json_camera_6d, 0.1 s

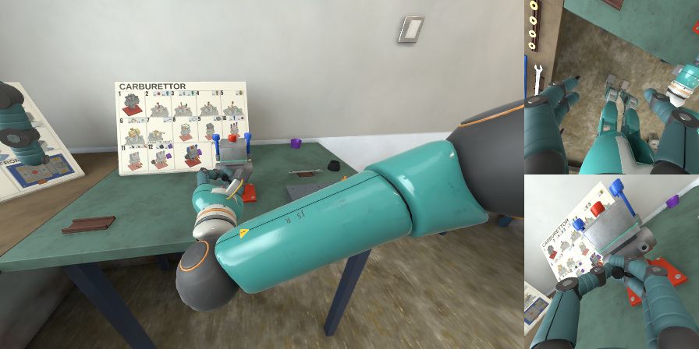R -92 0 401, -15 -47 87, 81 44 38, 0, tips 0 -3 140, 12 5 142, -12 5 142. L -275 -10 145, 1 88 48, 87 -24 42, 95, tips 0 56 146, 12 -55 147, -12 -56 147. Base. Head -9 29. Camera 282, 0 -88 -48
{"right": {"position": [-0.092, 0.000, 0.401], "rotation": [0.564, -0.764, -0.313, 0.812, 0.445, 0.378], "gripper": 0.000, "thumb": [0.000, -0.003, 0.140], "index": [0.012, 0.005, 0.142], "middle": [-0.012, 0.005, 0.142]}, "left": {"position": [-0.275, -0.010, 0.145], "rotation": [-0.487, -0.419, 0.766, 0.873, -0.242, 0.423], "gripper": 0.095, "thumb": [0.000, 0.056, 0.146], "index": [0.012, -0.055, 0.147], "middle": [-0.012, -0.056, 0.147]}, "base": [0.000, 0.000, 0.000], "head": [-0.150, 0.500]}

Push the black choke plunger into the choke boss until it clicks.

{"right": {"position": [-0.092, -0.007, 0.417], "rotation": [0.563, -0.763, -0.317, 0.814, 0.444, 0.375], "gripper": 0.000, "thumb": [0.000, 0.018, 0.127], "index": [0.012, -0.011, 0.135], "middle": [-0.012, -0.010, 0.135]}, "left": {"position": [-0.276, -0.010, 0.148], "rotation": [-0.487, -0.417, 0.767, 0.873, -0.241, 0.423], "gripper": 0.095, "thumb": [0.000, 0.056, 0.146], "index": [0.012, -0.055, 0.147], "middle": [-0.012, -0.056, 0.147]}, "base": [0.000, 0.000, 0.000], "head": [-0.147, 0.499]}
